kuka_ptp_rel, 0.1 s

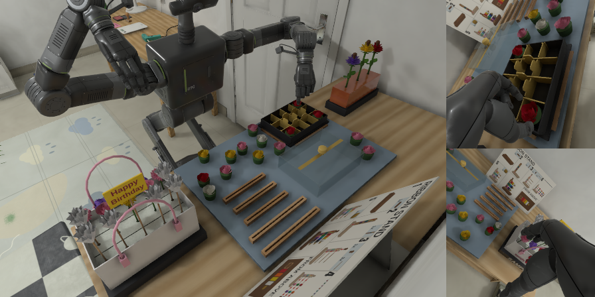R joints 151 73 -70 115 -68 115 -136, 295 -323 355, 0 0 -100, 99 11 0, 96, tips 15 -12 123, 21 106 124, 4 106 125, -13 107 122, -28 104 102. L joints 98 85 -76 126 99 -62 -4, 411 280 83, 0 0 -100, -70 71 0, 26, tips 15 -18 124, 15 -75 126, 6 -43 74, -10 -41 65, -22 -39 59. Torso joints 174. Base. Camera 1020 -546 723, -60 42 -67, 62 78 -6

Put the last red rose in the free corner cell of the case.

L: PTP_REL {A1 0.66, A2 -0.82, A3 0.78, A4 -0.09, A5 0.27, A6 -1.11, A7 1.03}
L: GRIP(25.9)
